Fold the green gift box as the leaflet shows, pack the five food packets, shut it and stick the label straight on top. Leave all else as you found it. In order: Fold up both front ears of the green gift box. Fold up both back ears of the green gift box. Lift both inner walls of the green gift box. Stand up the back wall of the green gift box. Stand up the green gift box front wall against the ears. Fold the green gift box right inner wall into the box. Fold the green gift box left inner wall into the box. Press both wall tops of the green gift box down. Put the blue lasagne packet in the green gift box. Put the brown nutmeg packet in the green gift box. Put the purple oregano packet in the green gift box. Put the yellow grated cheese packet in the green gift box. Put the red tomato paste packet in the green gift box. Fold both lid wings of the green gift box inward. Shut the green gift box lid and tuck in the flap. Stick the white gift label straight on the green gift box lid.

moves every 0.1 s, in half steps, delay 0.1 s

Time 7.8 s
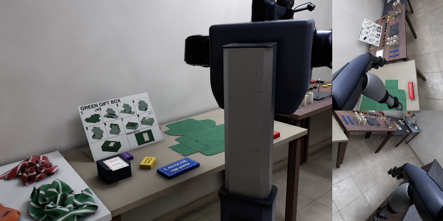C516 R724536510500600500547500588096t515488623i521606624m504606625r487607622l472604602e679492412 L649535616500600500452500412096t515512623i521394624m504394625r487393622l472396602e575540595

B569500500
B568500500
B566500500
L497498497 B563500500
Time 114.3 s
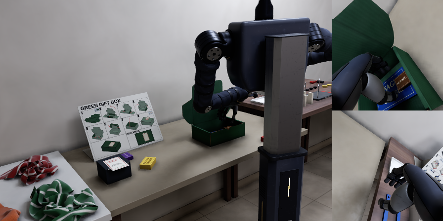C516 R662617709500600500458500591041t515519624i521574625m504574625r488575621l473577610e723544630 L582638663478597487553501415060t515491624i521415626m504415626r488414622l472413609e541596601

L411476441502478500500l500497499e430510458
L397494433502474500500e431518430
L392502428502472500500l500498499e449528401
L391502426504472501500e458524389
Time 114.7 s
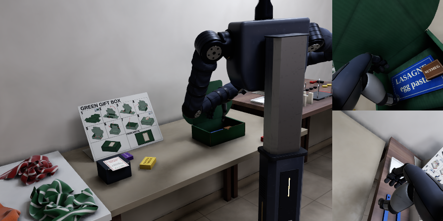C516 R662617709500600500458500591041t515519624i521574625m504574625r488575621l473577610e723544630 L562633651482597486567502426070t515496624i521411626m504411625r487410622l473409608e527599591

L391502426504472501500e452510397
L389502426504472501500l500501501e440494408
L390504428504472501500e433484413
L392502430504472501500l500500501e436474415
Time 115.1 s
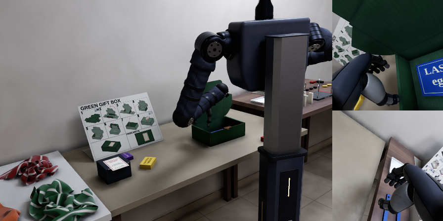C516 R662617709500600500458500591041t515519624i521574625m504574625r488575621l473577610e723544630 L539634635485598487581504441070t515496624i521411626m504411625r487410622l473409608e516601569

L394502427504472499500l500499500e438466414
L394502427504472499500e440458414
L392500430504474501500e443450417
L392500430504474501500e447440418
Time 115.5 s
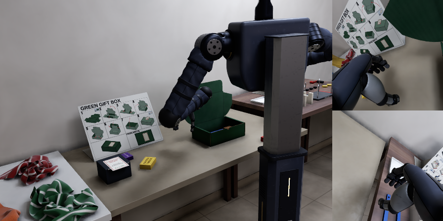C516 R662617709500600500458500591041t515519624i521574625m504574625r488575621l473577610e723544630 L512634617489599488592505462070t515496624i521411626m504411625r487410622l473408608e498591545

L392502430504472501500e450432424
L392500436504470499500
L392500444504466499500
L389498459506458501500
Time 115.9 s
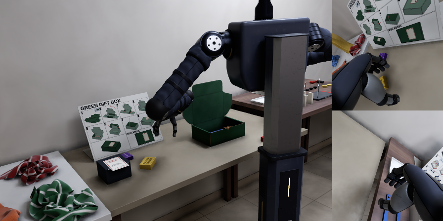C516 R662617709500600500458500591041t515519624i521574625m504574625r488575621l473577610e723544630 L491634605493599489598505481070t515496624i521411626m504411625r487410622l473408608e490579532

L387498476508450500500e492482485
L384496489510444500500e498500507
L382496496510440500500e501516522
L388496499508442500500e500522535
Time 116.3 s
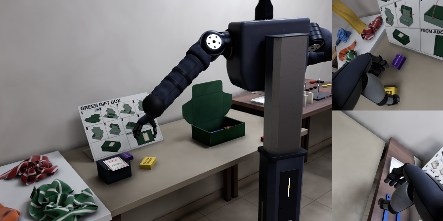C516 R662617709500600500458500591041t515519624i521574625m504574625r488575621l473577610e723544630 L466634600497600494598504521070t515496624i521411626m504411625r487410622l473408608e488574528

L399496498508446498500e497518540
L417496498508456500500
L440498498506468501500
L469500499502482501500
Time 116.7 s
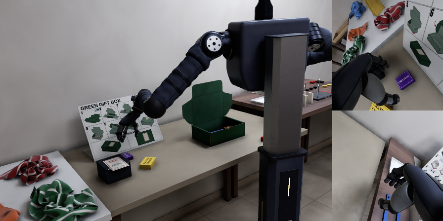C516 R662617709500600500458500591041t515519624i521574625m504574625r488575621l473577610e723544630 L445633600500600500583500555070t515496624i521411626m504411625r487410622l473408608e488578536

hold
L500500500
hold
L500504500
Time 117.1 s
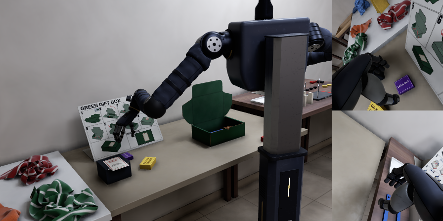C516 R662617709500600500458500591041t515519624i521574625m504574625r488575621l473577610e723544630 L443633600500600500580500560070t515496624i521411626m504411625r487410622l473408608e488579538

L499528502500500500500
L497554503500498500500
L497570503500496500500
L499574502
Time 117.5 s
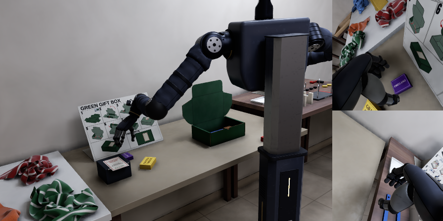C516 R662617709500600500458500591041t515519624i521574625m504574625r488575621l473577610e723544630 L442641601500600500580500560070t515496624i521411626m504411625r487410622l473408608e489581540

L500566502e513518518
L500554502e508512517
L500542500
L500530500
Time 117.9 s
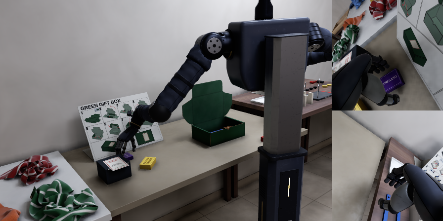C516 R662617709500600500458500591041t515519624i521574625m504574625r488575621l473577610e723544630 L442655601500600500579500561070t515496624i521411626m504411625r487410622l473408608e492585544

L500516498
hold
L500500500
Lt500495500i500503500m500504500r500504500l500506501
Lt500487500i500510500m500512500r500512500l500514501
